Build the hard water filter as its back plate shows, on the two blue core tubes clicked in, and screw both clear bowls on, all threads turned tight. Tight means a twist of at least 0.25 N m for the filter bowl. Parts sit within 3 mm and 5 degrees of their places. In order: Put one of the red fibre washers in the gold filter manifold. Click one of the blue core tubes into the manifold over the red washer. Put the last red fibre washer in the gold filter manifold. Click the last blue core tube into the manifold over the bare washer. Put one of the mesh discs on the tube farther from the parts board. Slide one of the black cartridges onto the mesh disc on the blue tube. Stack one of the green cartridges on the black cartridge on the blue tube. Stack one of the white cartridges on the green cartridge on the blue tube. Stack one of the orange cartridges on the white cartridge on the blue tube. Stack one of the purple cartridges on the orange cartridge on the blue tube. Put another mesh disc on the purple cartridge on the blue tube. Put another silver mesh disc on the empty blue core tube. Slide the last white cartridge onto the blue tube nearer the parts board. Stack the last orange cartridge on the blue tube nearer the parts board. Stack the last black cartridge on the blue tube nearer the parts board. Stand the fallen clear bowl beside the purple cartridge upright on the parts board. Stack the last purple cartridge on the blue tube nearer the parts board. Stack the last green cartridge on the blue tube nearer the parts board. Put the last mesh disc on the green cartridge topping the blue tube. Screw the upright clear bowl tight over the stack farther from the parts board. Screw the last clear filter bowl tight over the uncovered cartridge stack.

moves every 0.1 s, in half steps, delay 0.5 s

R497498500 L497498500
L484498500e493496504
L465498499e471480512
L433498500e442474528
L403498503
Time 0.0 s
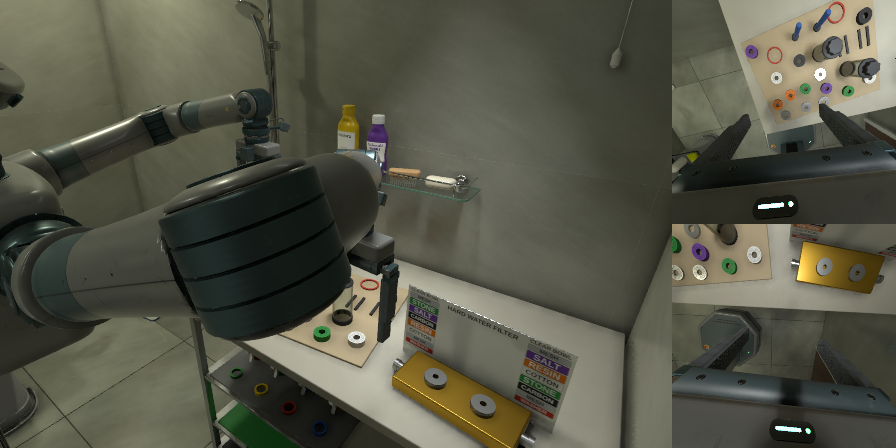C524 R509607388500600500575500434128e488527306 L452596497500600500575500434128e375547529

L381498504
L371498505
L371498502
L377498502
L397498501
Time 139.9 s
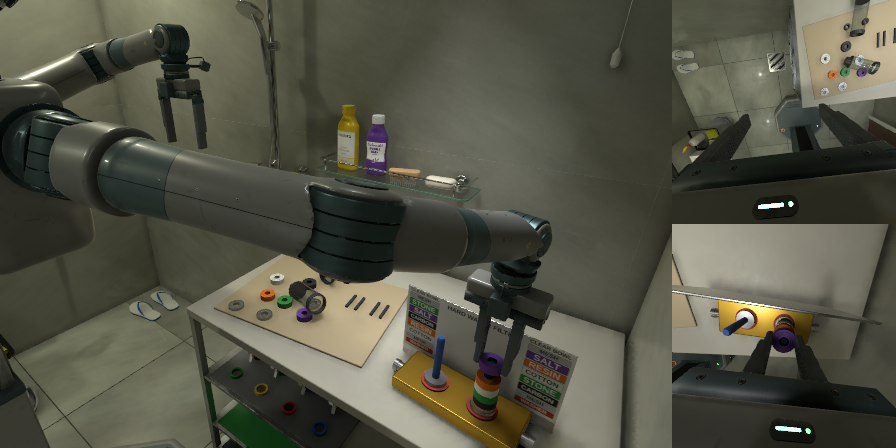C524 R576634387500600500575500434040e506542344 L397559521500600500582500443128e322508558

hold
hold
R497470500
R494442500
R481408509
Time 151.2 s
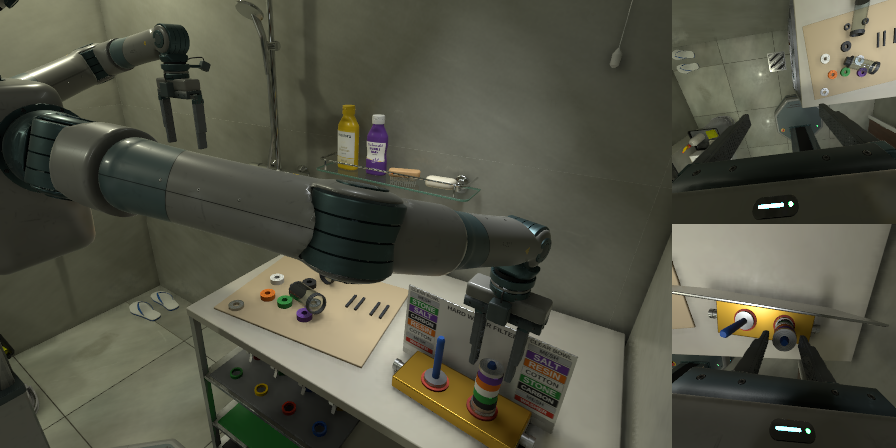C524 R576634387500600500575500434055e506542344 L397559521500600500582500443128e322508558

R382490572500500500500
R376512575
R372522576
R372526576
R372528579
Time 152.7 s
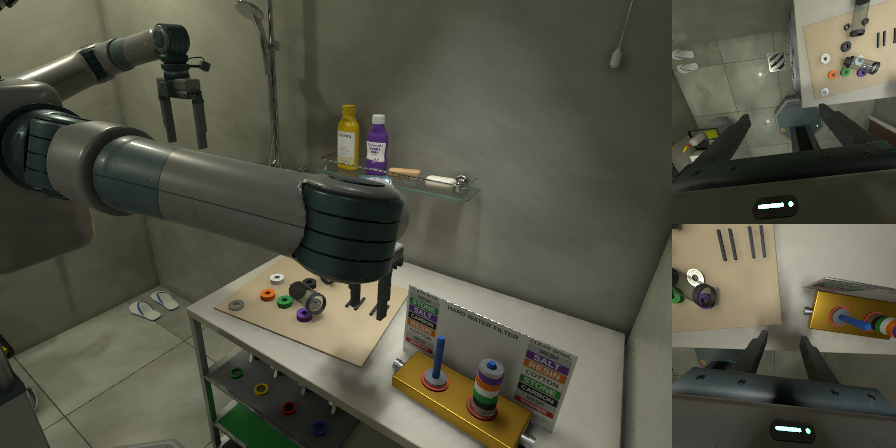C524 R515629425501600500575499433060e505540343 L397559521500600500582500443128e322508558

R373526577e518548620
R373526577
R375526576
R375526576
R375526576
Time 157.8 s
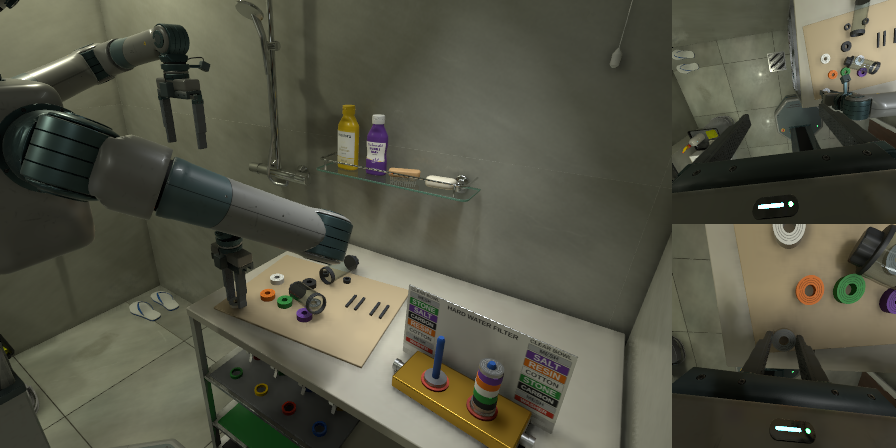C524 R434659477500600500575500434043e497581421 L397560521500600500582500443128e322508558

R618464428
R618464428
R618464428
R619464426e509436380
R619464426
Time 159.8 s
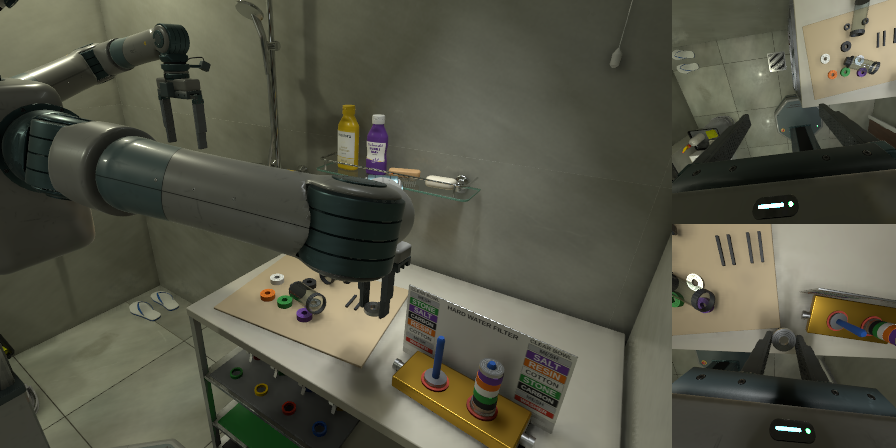C524 R526627422499600500575501434043e505540342 L397559521500600500582500443128e322508558

R562526461
R534534478
R513528491
hold
hold
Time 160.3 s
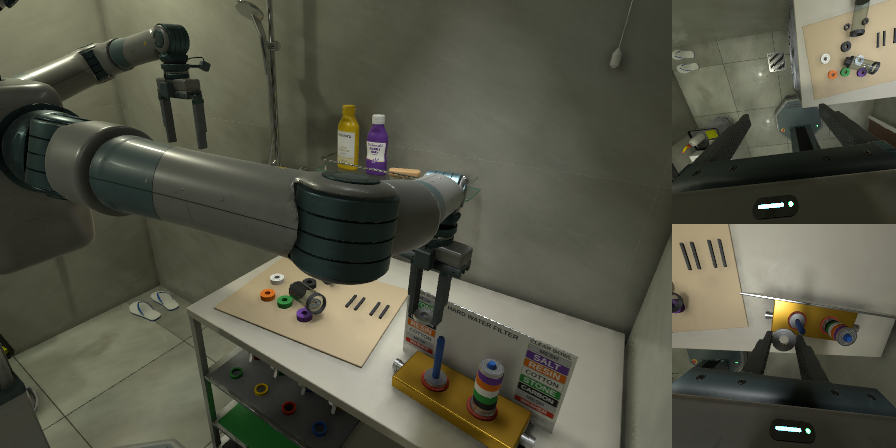C524 R552622407499600500575501434043e503538338 L397559521500600500582500443128e322508558

hold
hold
hold
hold
R494496500
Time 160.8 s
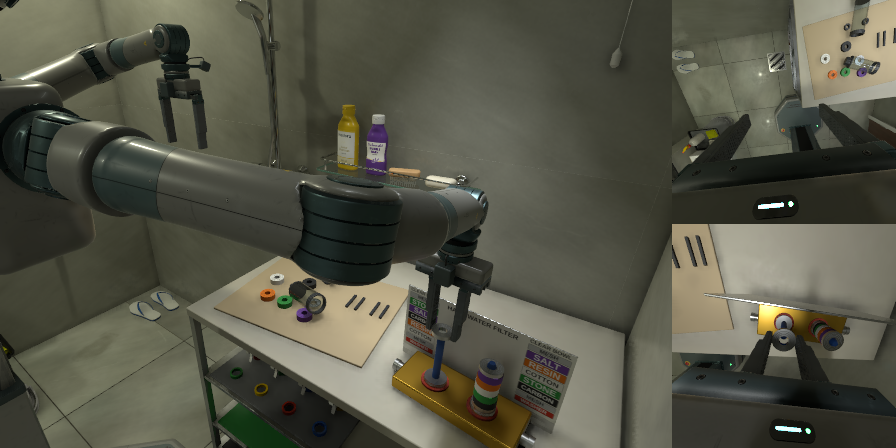C524 R557627404500600500575500434043e504539339 L397559521500600500582500443128e322508558

hold
R494496500
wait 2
R499510501
R499522501
R499540501e509504516
R497552500e507506517
R497570500
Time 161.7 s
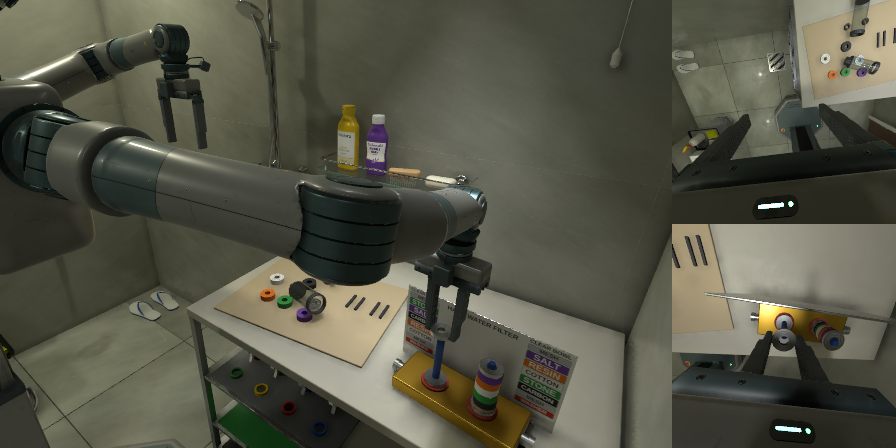C524 R556627404500600500575500434043e504539339 L397559521500600500582500443128e322508558

R497588500
R497598500
R497596500
R497578500
R497556500500500497512
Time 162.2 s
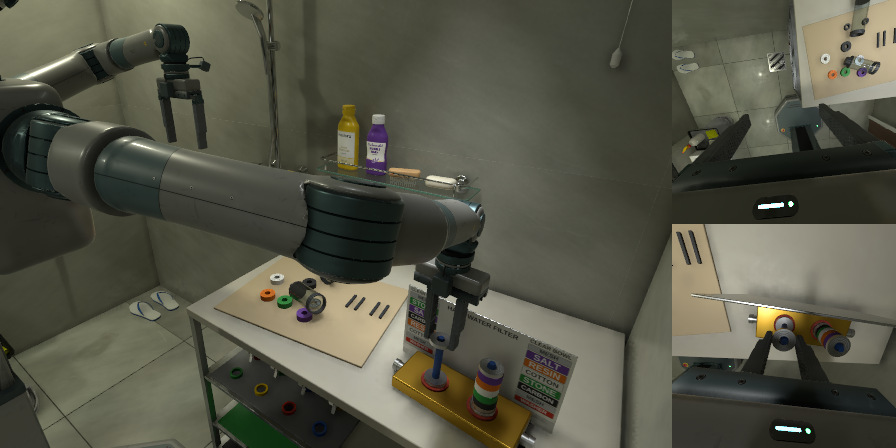C524 R556634404500600500575500434043e505540341 L397559521500600500582500443128e322508558

R497532500
hold
hold
R497498497500500500500
hold
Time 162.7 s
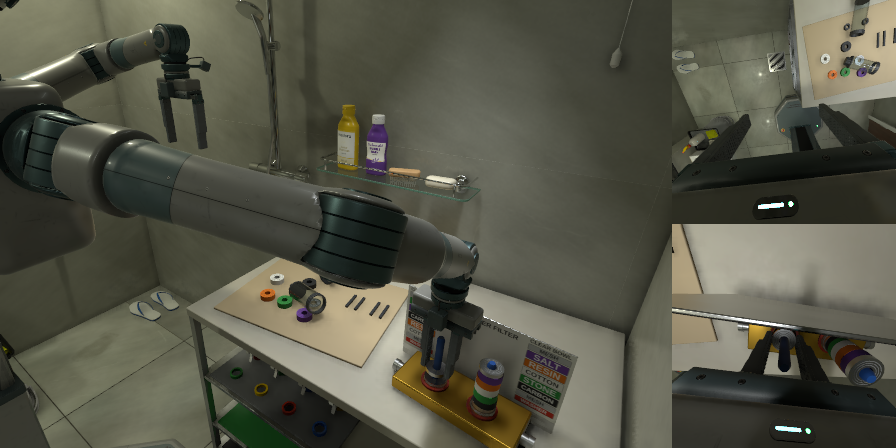C524 R556654404500600500575500433054e507546347 L397559521500600500582500443128e322508558

hold
R497496500
hold
hold
R497472500
R497446500
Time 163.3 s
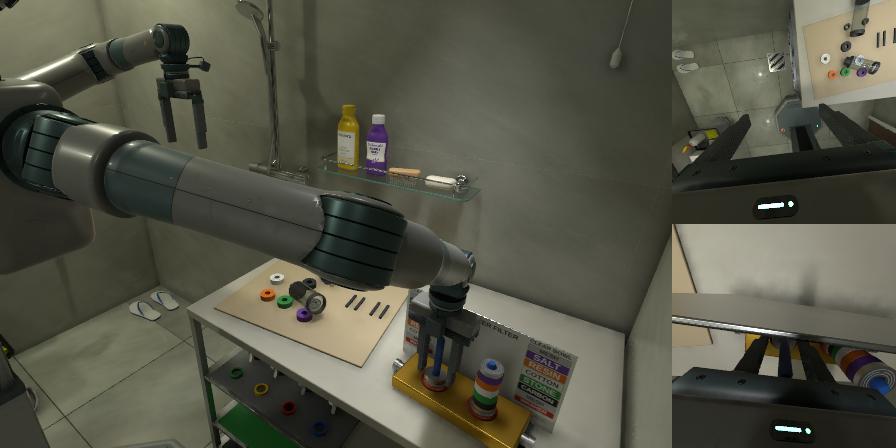C524 R556656404500600500575500434055e507547348 L397559521500600500582500443128e322508558

R497408500
R494380502
R487362509
R478360520500500500505
R459376541
R440396562
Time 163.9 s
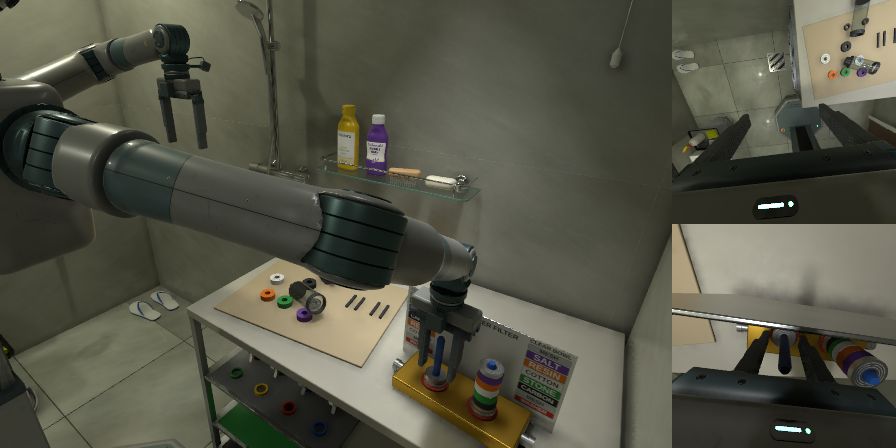C524 R556651404500600500575500433055e506546346 L397559521500600500582500443128e322508558

R420430582
R408458595
R400482602e524504554
R399494606
R397502604
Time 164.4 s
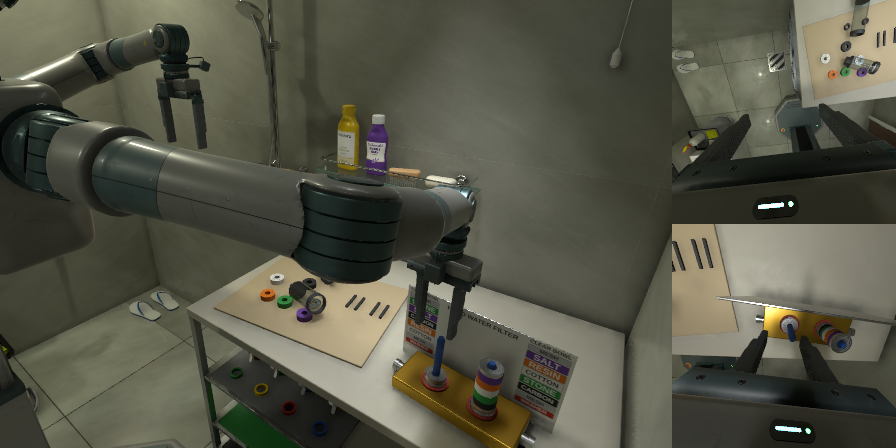C524 R552625408501600500575500433060e504539340 L397559521500600500582500443128e322508558

R397508604
R399514603
R399518603
R399524603
R399526603
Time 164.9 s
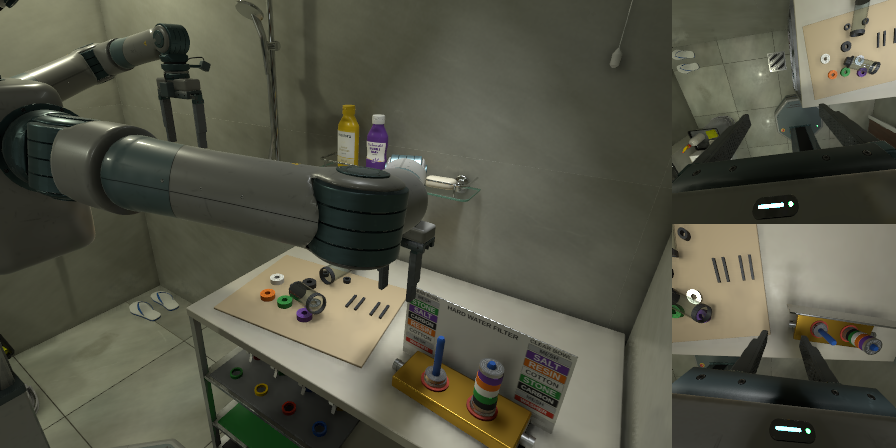C524 R534619428501600500575499433060e507539346 L397559521500600500582500443128e322508558

R399528603e514526613
R399528603
R399530603
R402530603
R400532602
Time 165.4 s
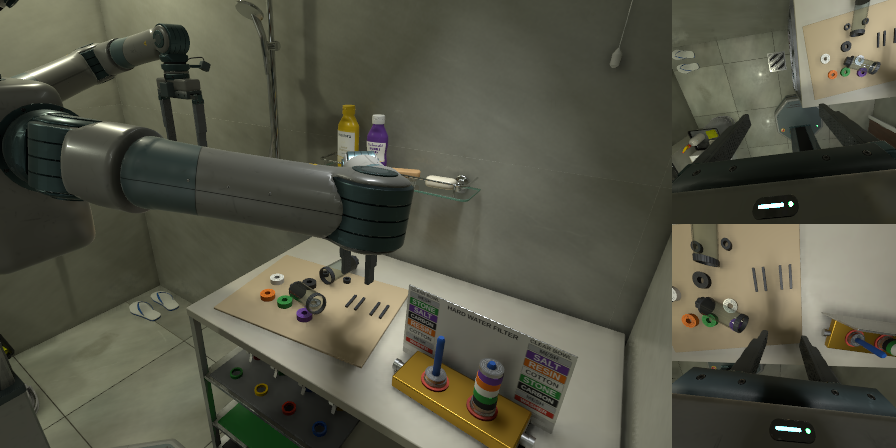C524 R512623452501600500575499433060e512545367 L397559521500600500582500443128e322508558

R400532602
R400532602e475538632
R399532603e469532631
R400530602
R400530602
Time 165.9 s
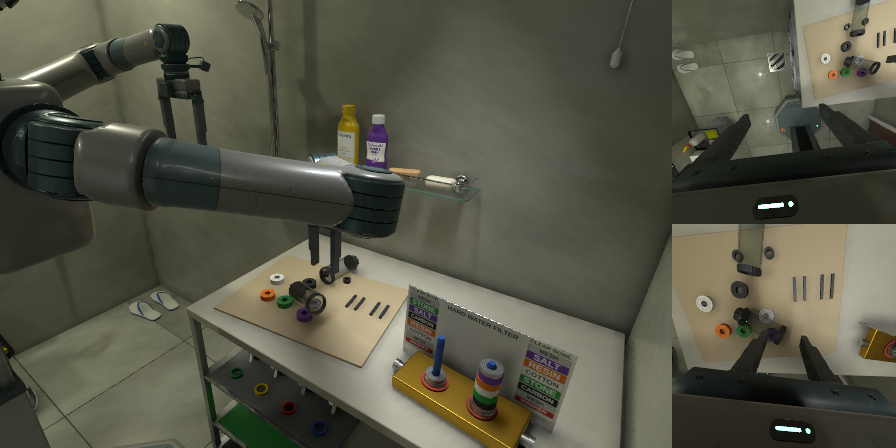C524 R492630473500600500575499433060e513552392 L397559521500600500582500443128e322508558

R403540599
R409552594
R424572578
R441588557
R465584533e462546539
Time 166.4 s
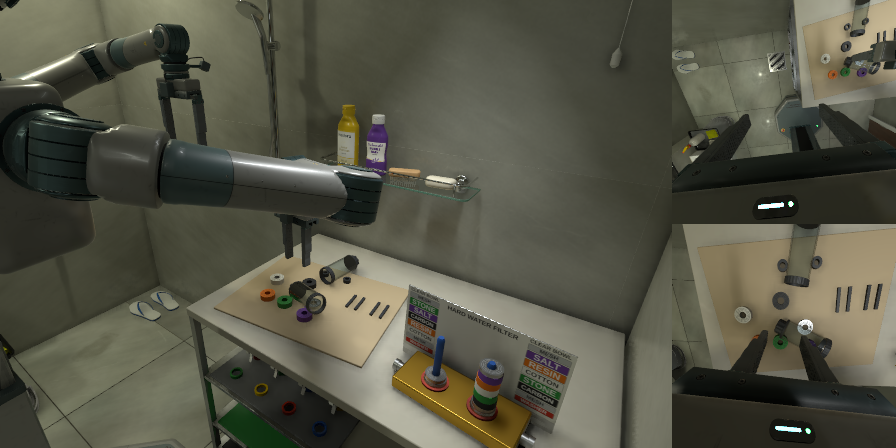C524 R474636492500600499575499433060e508557413 L397559521500600500582500443128e322508558

R482568516
R494540505
hold
hold
hold
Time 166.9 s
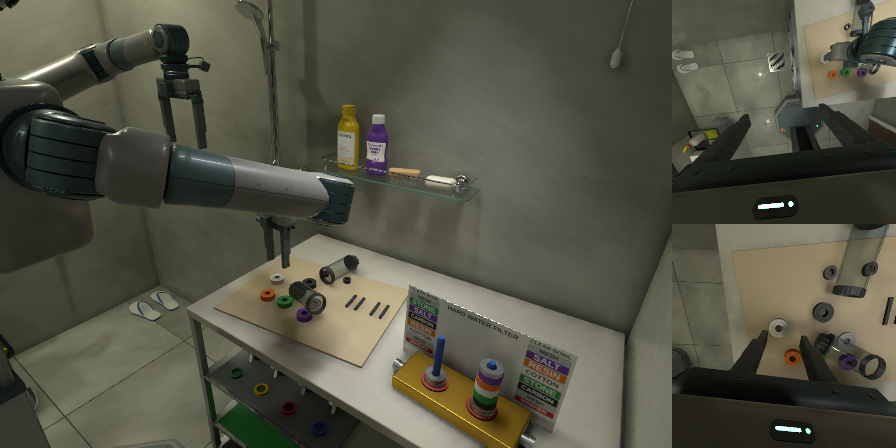C524 R458650509500600499575499433060e497567434 L397560521500600500582500443128e322508558

hold
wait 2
R500498497
hold
R500498497
R500498497
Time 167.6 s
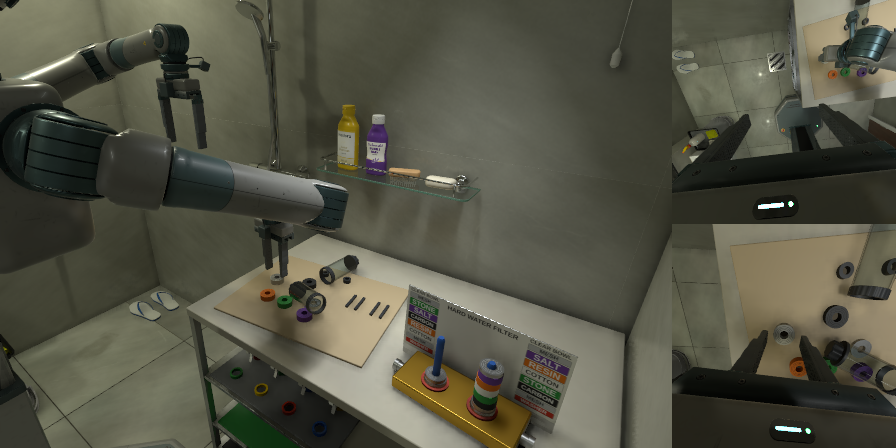C524 R456657510500600500575500433060e494571436 L397559521500600500582500443128e322508558

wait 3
R499516499
R500532500
R500542500
R500540500
R499528499
hold
hold
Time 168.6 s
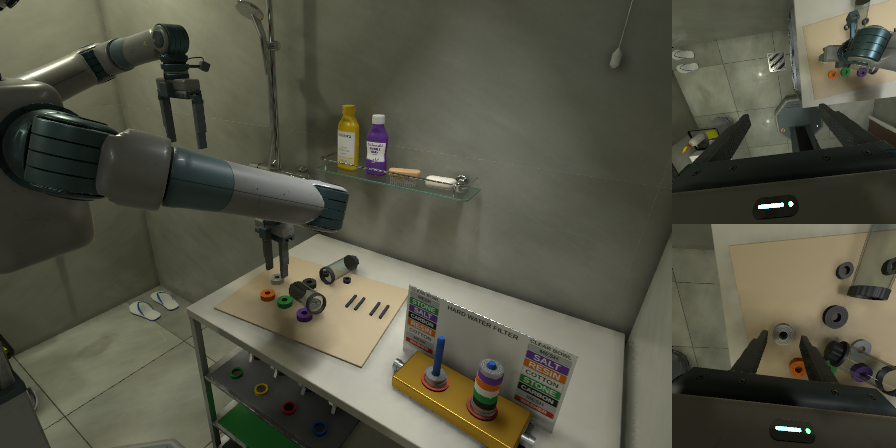C524 R457659510500600500575500433060e494573436 L397559521500600500582500443128e322508558

R499500499500500500478
hold
hold
hold
hold
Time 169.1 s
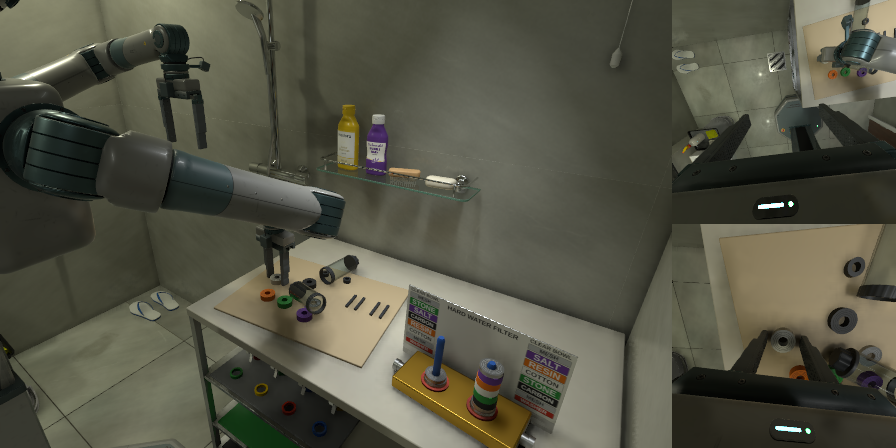C524 R457665510500600500575500433060e492576436 L397559521500600500582500443128e322508558

R499498499500500500493
R499498499500500500504
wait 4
R499474496
R503446492
R517414480e531454481
R533396462e543440464
R555400438e555438438
R573416419e558444414
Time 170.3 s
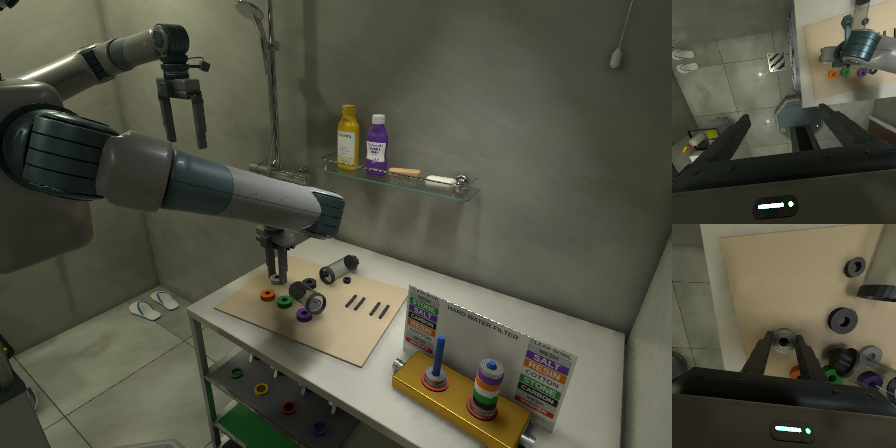C524 R457664510500600500575500433042e492575436 L397560521500600500582500443128e322508558

R585440403e556456394
R594456395e550462384
R597466393e543468379
R597468393e537464376
R597470393e530462377
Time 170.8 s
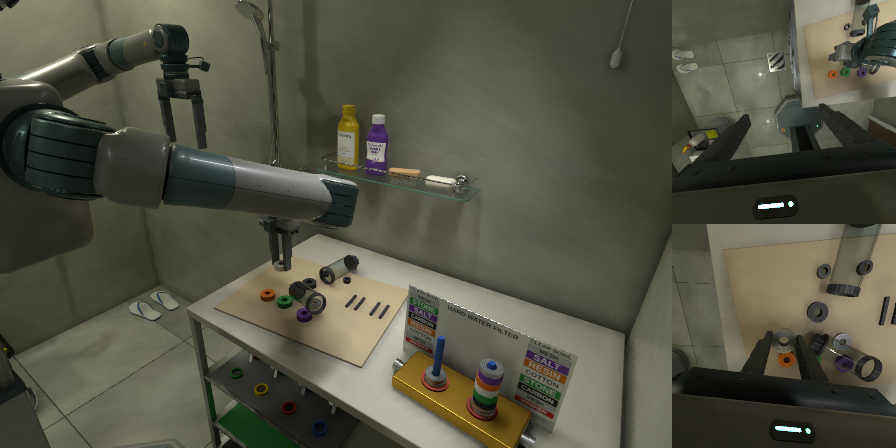C524 R465646502500600500575500433042e502565427 L397560521500600500582500443128e322508558

R594468392
R594470392
R594470392
R597470393
R596468394
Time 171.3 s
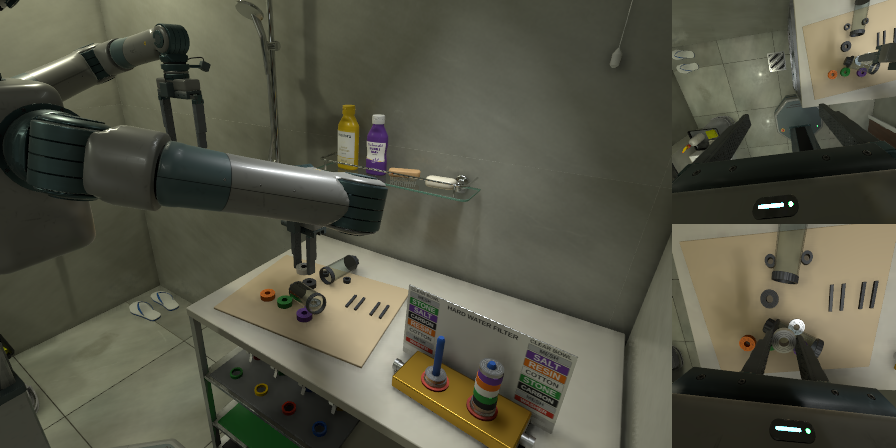C524 R483639483500600500575500434042e510558406 L397560521500600500582500443128e322508558

R596468394
R596468394
R597470393
R596468394
R594468392
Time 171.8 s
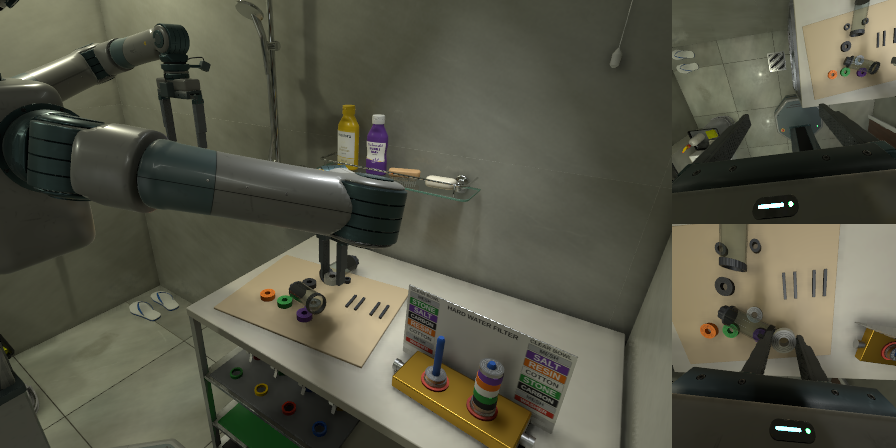C524 R503634461500600500575500434042e513551380 L397559521500600500582500443128e322508558

R594468392
R596468394
R596470394
R596470394
R596472394
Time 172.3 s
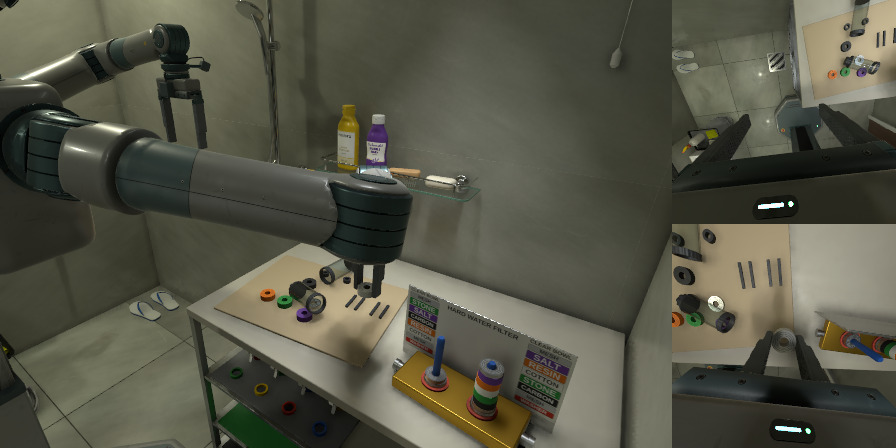C524 R525627437500600500575500434042e510544355 L397559521500600500582500443128e322508558

R587486402
R575506415
R552526441
R529536466
R511530485
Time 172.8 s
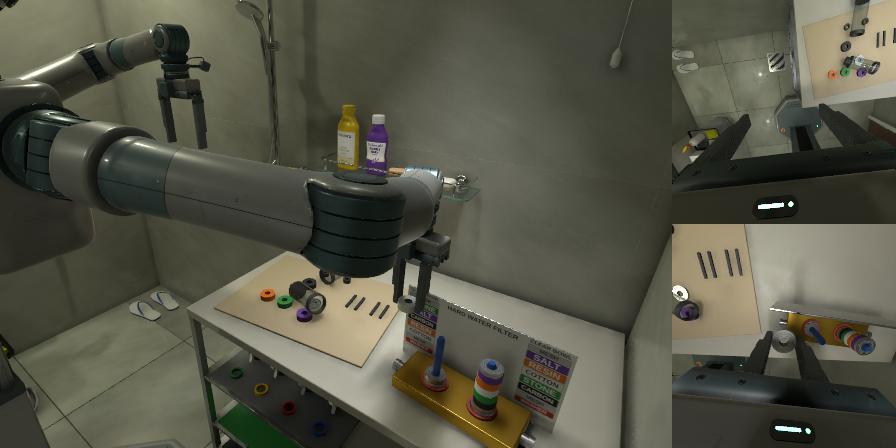C524 R546621416499600500575500434042e505539342 L397559521500600500582500443128e322508558

hold
hold
hold
hold
hold
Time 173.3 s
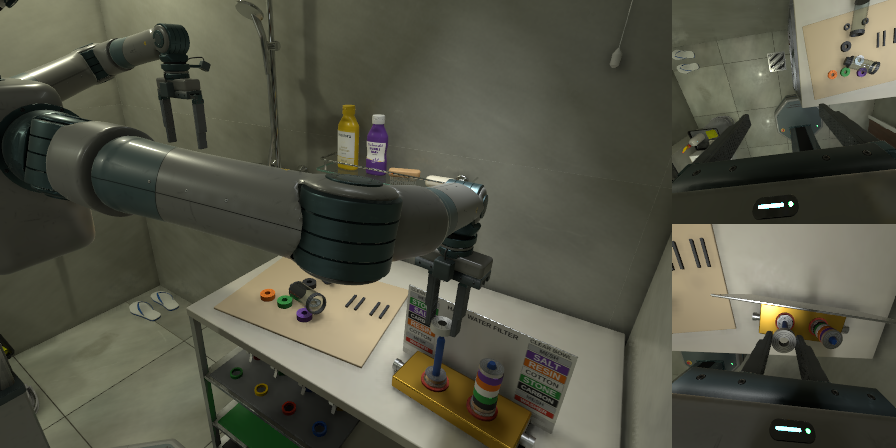C524 R557626404500600500575500433042e504539339 L397559521500600500582500443128e322508558

hold
R496496501
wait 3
R496508501
R496522501
R496536501
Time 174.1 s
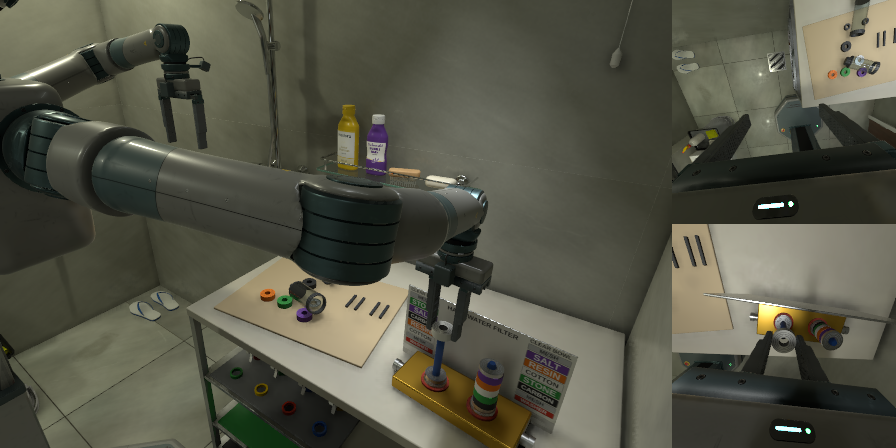C524 R557627404500600500575500433042e504539339 L397559521500600500582500443128e322508558

R497548500e509504516
R499566499e509512522
R497582500
R496590498
R497588500
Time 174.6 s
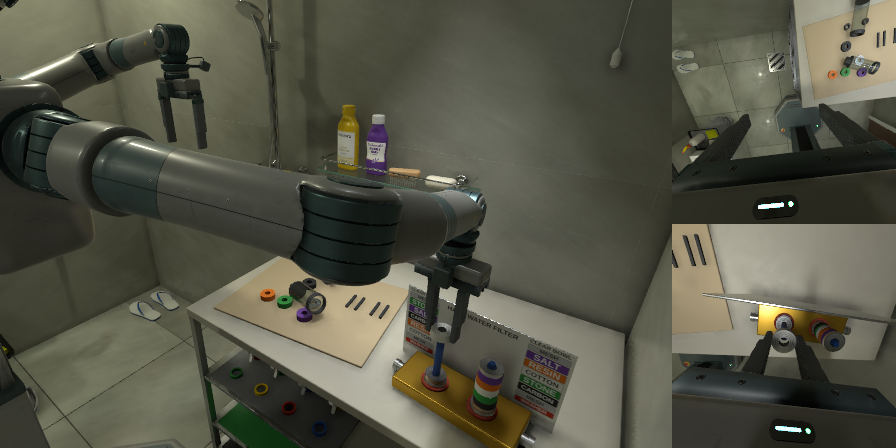C524 R556629404500600500575500433042e504540340 L397559521500600500582500443128e322508558

R496572498
R497552500501500499513
R497528500
hold
hold
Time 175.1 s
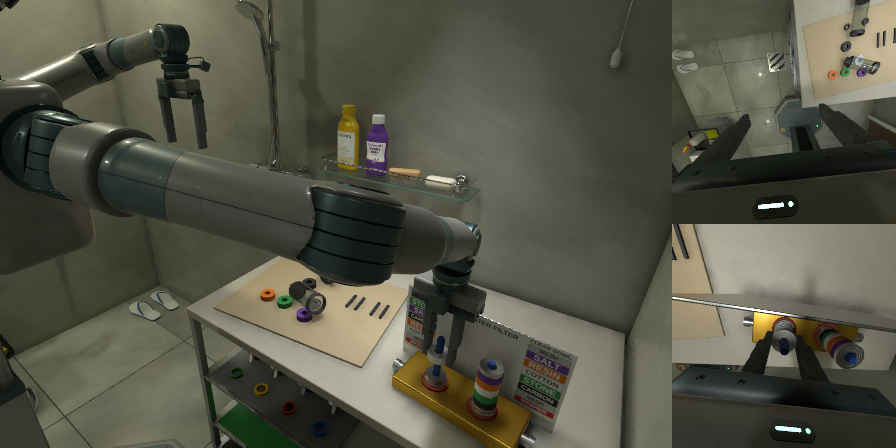C524 R556646404500600499575500433042e506544345 L397559521500600500582500443128e322508558

hold
hold
R497474500
R497448500
R497408500
